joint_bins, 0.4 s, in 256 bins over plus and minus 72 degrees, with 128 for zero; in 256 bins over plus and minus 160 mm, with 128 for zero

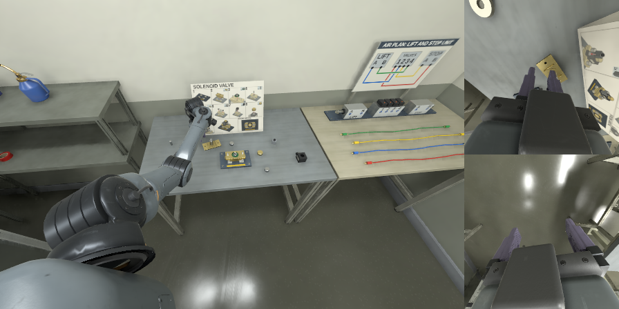R joints -31 97 13 120 -71 -3 122, 330 -457 162, 0 0 -100, 0 -100 0, 94. L joints 20 35 43 60 50 -103 27, 311 758 94, 0 0 -100, 78 63 0, 28. Torso joints 532. Base. Head 66 52. Camera 191 69 799, 25 57 -78, 91 -41 0

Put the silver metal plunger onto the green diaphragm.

128 128 128 128 128 128 128 255 126 137 152 113 117 139 116 76 128 128 128 128 128 128
